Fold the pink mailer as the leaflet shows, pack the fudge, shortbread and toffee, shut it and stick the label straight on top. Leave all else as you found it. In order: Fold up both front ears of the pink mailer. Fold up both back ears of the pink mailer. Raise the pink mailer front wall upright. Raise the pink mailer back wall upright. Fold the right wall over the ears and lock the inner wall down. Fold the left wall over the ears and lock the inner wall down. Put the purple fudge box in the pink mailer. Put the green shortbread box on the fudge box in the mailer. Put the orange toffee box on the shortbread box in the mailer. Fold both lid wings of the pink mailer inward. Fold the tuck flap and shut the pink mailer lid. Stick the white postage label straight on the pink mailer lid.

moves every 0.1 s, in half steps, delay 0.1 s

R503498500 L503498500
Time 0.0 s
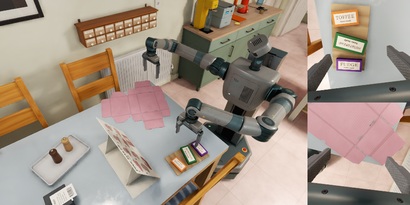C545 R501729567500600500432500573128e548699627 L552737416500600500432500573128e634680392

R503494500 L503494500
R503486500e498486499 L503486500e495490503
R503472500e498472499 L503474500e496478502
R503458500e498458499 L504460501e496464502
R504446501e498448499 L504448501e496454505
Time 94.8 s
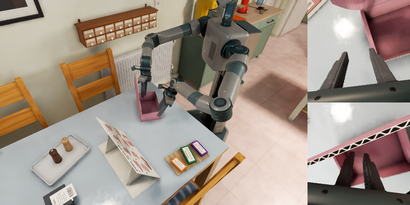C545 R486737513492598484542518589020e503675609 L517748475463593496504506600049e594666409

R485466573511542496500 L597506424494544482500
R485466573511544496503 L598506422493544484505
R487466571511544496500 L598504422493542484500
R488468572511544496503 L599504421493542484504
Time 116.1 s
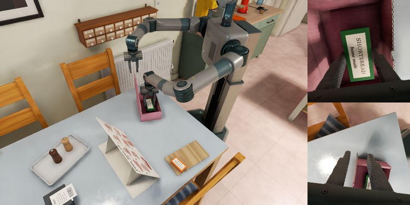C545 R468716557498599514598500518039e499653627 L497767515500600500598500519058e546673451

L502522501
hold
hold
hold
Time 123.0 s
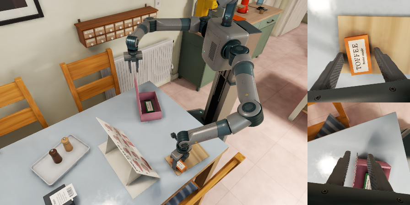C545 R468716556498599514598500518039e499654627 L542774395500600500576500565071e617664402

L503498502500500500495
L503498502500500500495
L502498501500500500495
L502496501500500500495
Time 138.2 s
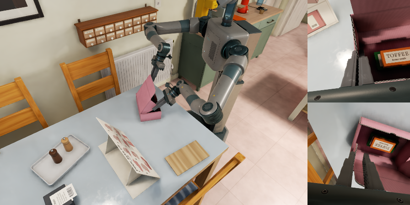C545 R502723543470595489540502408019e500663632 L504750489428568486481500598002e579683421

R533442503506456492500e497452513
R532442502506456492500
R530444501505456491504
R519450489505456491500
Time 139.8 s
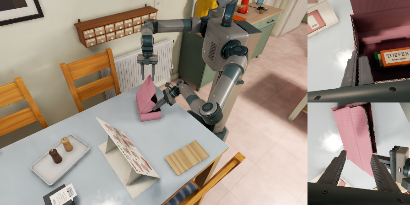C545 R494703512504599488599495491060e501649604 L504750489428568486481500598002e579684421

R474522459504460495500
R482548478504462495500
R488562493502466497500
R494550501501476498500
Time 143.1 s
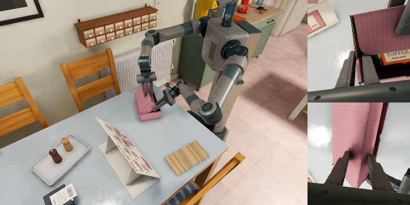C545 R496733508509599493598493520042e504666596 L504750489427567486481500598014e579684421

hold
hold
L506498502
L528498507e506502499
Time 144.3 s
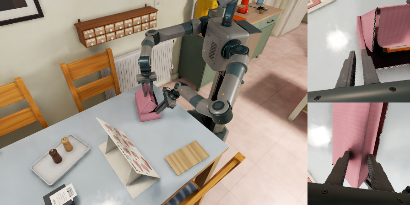C545 R496733508509599493598493520042e504665597 L509753484449586503481486597014e587672414

L471514492525502469500e479462504
L480522499516502480500
L491530505509500489500
L499526507
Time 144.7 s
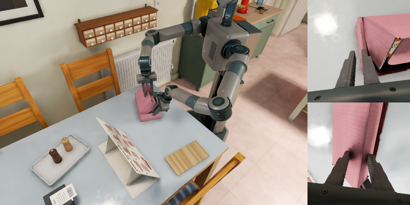C545 R496733508509599493598493520042e504665597 L504756483461591513479477595014e584668414

hold
L502508504500500500503
hold
L502508504
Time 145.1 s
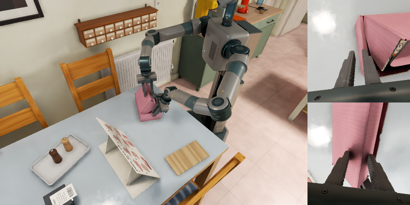C545 R496733508509599493598493520042e504666597 L504757483461591514479477595017e584669414

hold
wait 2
R505508504497498513493
R511514506494498526500
R521522509491498537500
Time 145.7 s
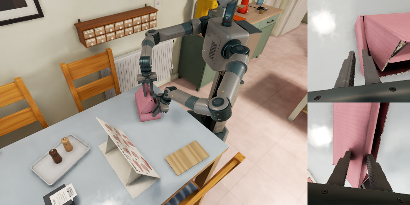C545 R496734508502600492598499520037e504665598 L504757483461591514479476595017e584669414

R525528510492500539500
R528532510493500538500
R527536508493500535500
R522534507493500531500
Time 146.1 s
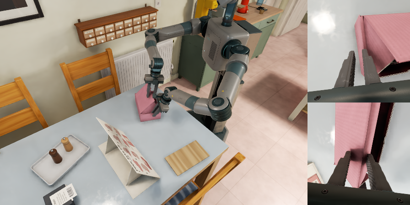C545 R501739509479597487595523520037e503666602 L504757483461591514479476595017e584669414

R521534506493502525503
R516532505495502519500
R513530506496502515504
R510530503497500510500
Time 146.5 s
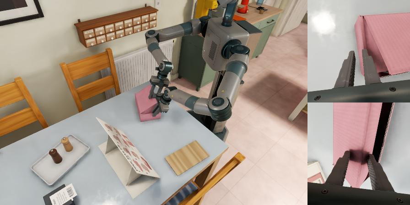C545 R504744510466593484591536518046e503670601 L504757483461591514479476595017e584669414

R509532505498500506504
R507532503500500503500
R506532505501500498507
R502528501502500494500
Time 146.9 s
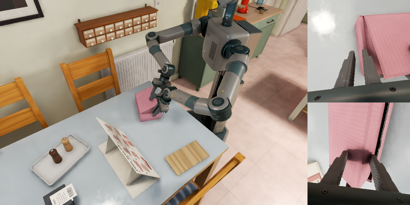C545 R506749510464592483590539518060e504673601 L504757483461591514479476595017e584669414

R497522500503500487510
R502518501505498478500
R512516504507498469507
R519518505507498465500
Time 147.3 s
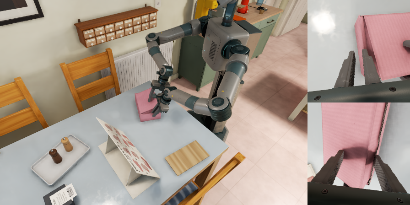C545 R506753510473595486594529519077e504675601 L504757483461591514479476595017e584669414

R521518506507498462503
R519516505507498462500
R515516504506498464500
R510514503505500471500
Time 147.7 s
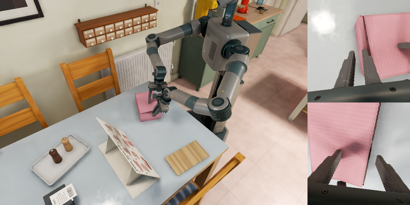C545 R508756511494599490597509521081e505677602 L504757483461591514479476595017e584669414

R506514502505500481500
hold
R503506502501500496500
hold
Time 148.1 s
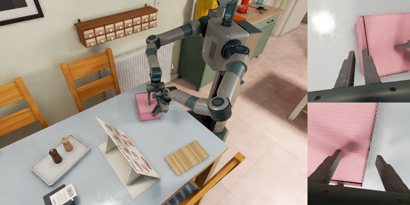C545 R509757511501600492598501521080e506678601 L504757483461591514479476595017e584669414

hold
R503480505 L502480497
R501458511 L503452490496500499510
R494436536 L502418476
R489426565 L502396458494500501512
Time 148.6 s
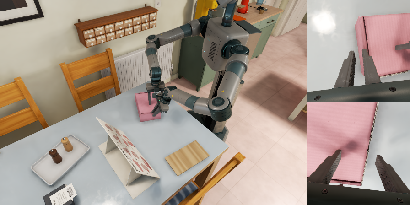C545 R509754511502600492598500521080e504676603 L504753482462591514479477595027e586665413

R485426593 L501386444493498502500e533434478
R479426606 L499384438492498501511
R477428612 L497384436492498501500
R476428614 L497384433492500501512
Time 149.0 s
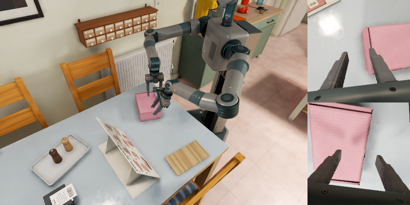C545 R506741526502600491598500521080e501668620 L504734473461591510479481596049e592655409

R477428612 L497382433492500501500
R479432606 L498382432492500501511
R487450577 L500382433492498501500e530454491
L497384433492498501512e529450493
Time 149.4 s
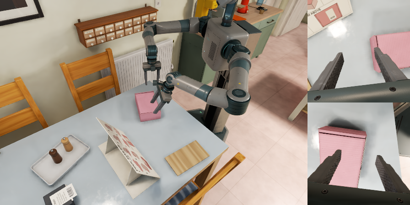C545 R501730544502600491598500521080e501661637 L503715461460592506479485597072e599647406

L497386431493498502500
L497390426493500502509
L500394420492500501500
L501398416492500501507
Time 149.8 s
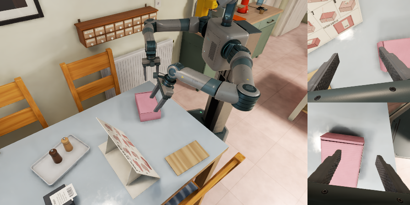C545 R501728547502600491598500521080e501661638 L503696449459591502478488597093e605640405

R502498504 L500404410492498501500
L499410405493498502507
L500416398493498502500
L501418393493500502507e516478500
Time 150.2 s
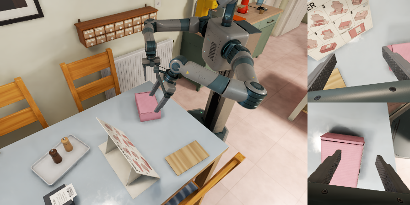C545 R501728547502600492598500521080e501661638 L503680433459591498478492597107e609636405

L502420392492500501500e509476502
L502420392492498501507e505472504
L501422393492498501500
L502424392493498502507
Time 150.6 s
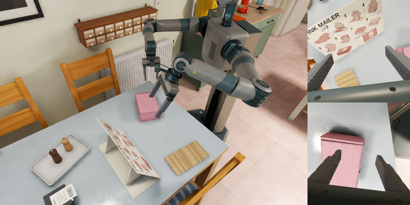C545 R501728547502600492598500521080e501661638 L503667414458591495478496597121e611632405

L502422392493498502500
L503428397493498502500
L502446427
hold
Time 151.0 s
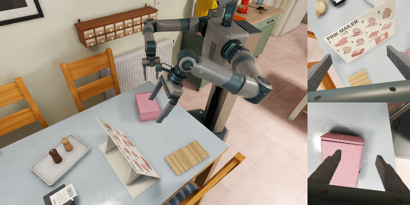C545 R501728547502600492598500521080e501661638 L503654395457590492478498597128e609629406

hold
L500494503497500500500
L502496504
hold
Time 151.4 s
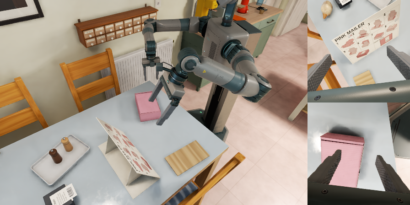C545 R501728547502600492598500521080e501661638 L503652392457590491477499597128e608628406

R508480496495500493508
R520444488487500482500e500482510
R531412481480498471516e502480517 Le496498502
R536392478475498464500
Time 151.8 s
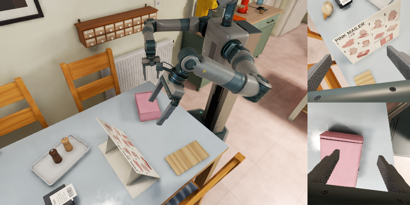C545 R503723546508599488598495521096e501659640 L503652392457590490477500597128e608628406

R539386477474498462508
R539386477474498462500
R538386474474498462508
R538386474474498462500
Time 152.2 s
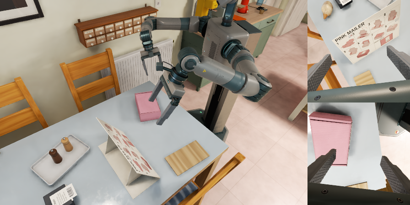C545 R509704542529592474594477525112e501657643 L503652393457590490477500597128e609628406

R537386476474498462508
R539384477474498462500
R537382479474498462508
R537382479474498462500
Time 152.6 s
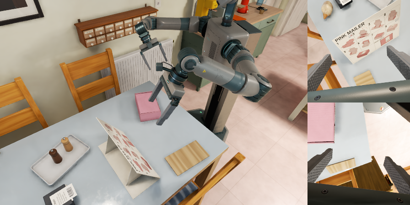C545 R515685537549579462587461530128e501657642 L503652392457590490477500597128e609628406

R529402483479500468500
R519440489486500479500
hold
hold
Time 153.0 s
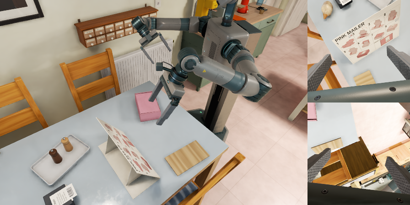C545 R519670534561565454579450535128e501658641 L503652392457590490477500597128e609628406

hold
L518512484493492489490
L535526466486482479481
L547538451481476469500
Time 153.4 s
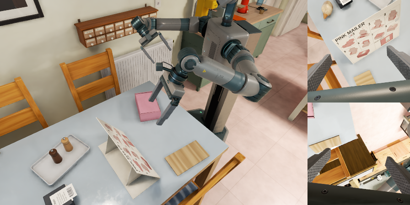C545 R519670534561564454579450536128e501658641 L504653391460591488475502597109e608628406

L551540449479474468490
L552540447479474468500
L554538448479474468490
L554538448479474468500
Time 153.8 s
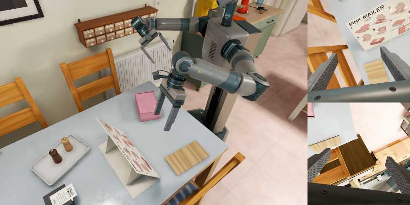C545 R519670534561564454579450535128e501658641 L512661382480594473463519591089e605627407

L553536450479474465490e466494514
L553536450479472465500
L553534450479472465491
L553534453479474468500
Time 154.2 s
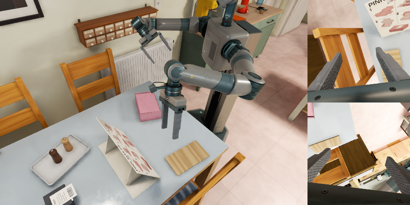C545 R519670534561564454579450535128e501658641 L521668373504592461455537581070e600627409

L553534453479474468490
L555534454479474468500
L551530456479476468500
L537520470485482478500
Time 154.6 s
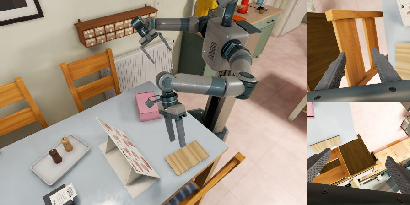C545 R519670534561564454579450535128e501658641 L530674364528584453452555569060e594629411

hold
L508500499
hold
hold
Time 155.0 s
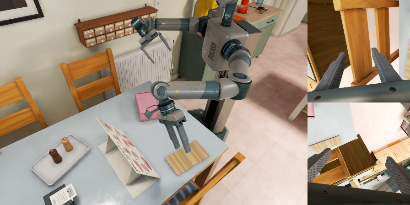C545 R519670534561564454579450535128e501658641 L533676361537579451452562563060e592630411

hold
B498502500
B494508500
B487517500
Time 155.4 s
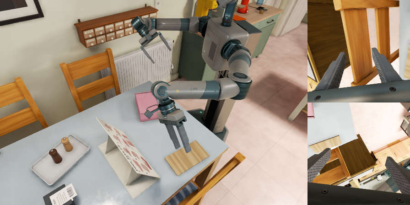C545 R519670534562564454579450536128e502658640 L533676361537579450452562563060e593630410

R508496499 B479526500
B472535500
B467542500
B463547499
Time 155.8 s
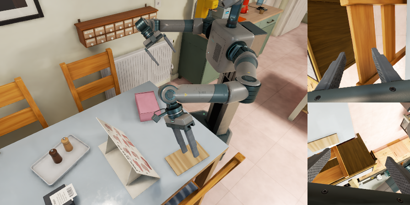C545 R531670525561564454579450536128e516658630 L545676352537579450452562563060e607630399

B460550499
B458553500
B458554500
B459553500
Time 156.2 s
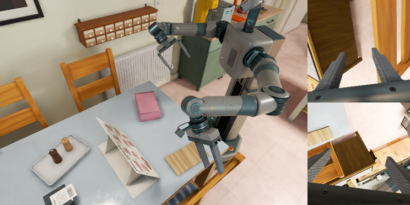C545 R553670507561564454579450535128e537658612 L566676334537579450452562563060e629630382

B461550500
B463545500
B468540499
B474533500
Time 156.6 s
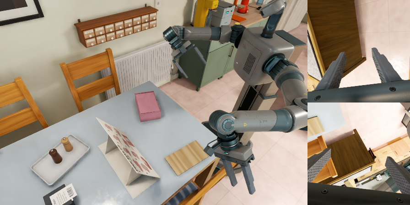C545 R574670491561564454579450535128e557658597 L587677318536579451452561563060e648630367

B480525500
B487516500
B494508499
B497506496
